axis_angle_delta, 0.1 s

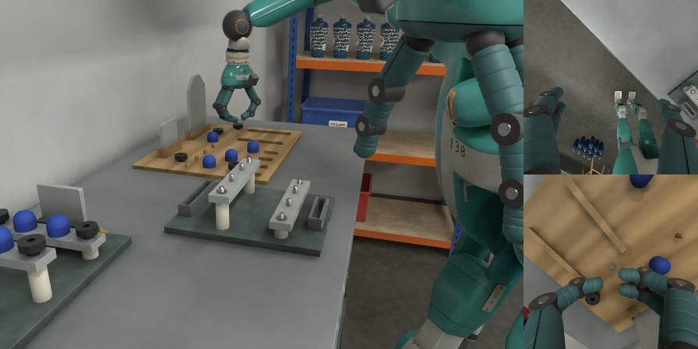R 324 -585 900, -1 0 -100, 98 21 -1, 19, tips 0 -18 130, 12 17 131, -12 17 131. L 508 232 1076, 0 0 -100, 0 -100 0, 126, tips 0 75 145, 12 -74 147, -12 -74 147. Base. Camera 736 435 1180, -40 -84 -36, -91 42 2

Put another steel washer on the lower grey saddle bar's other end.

right position: -0.1 0.0 -0.3; rotation: -0.90 -0.34 -0.26 0.2; gripper: 1.9; thumb: 0.0 0.0 0.0; index: 0.0 0.0 0.0; middle: 0.0 0.0 0.0
left position: 0.0 0.0 0.0
base: 0.0 0.0 0.0
